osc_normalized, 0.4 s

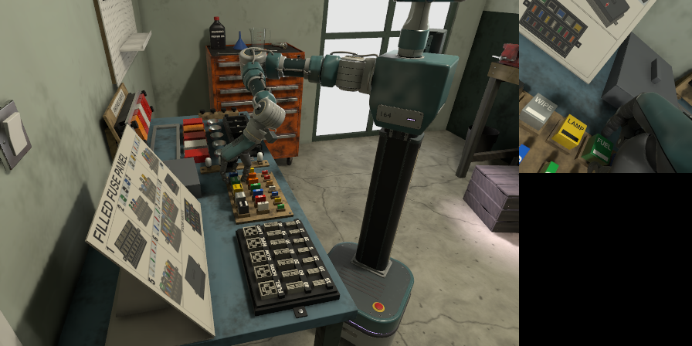R 484 -329 43, 1 -1 -100, 75 -66 2, 19, tips 15 23 124, 15 71 125, 6 43 74, -10 40 66, -22 39 59. Camera 1115 226 556, -70 -51 -51, -59 81 0

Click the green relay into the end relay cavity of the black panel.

[0.000, 0.000, 0.000, 0.000, 0.000, 0.000, 0.77, 0.001, 0.013, 0.000, 0.001, -0.031, 0.001, 0.000, 0.000, 0.000, 0.000, 0.000, 0.000, 0.000, 0.000, 0.000]
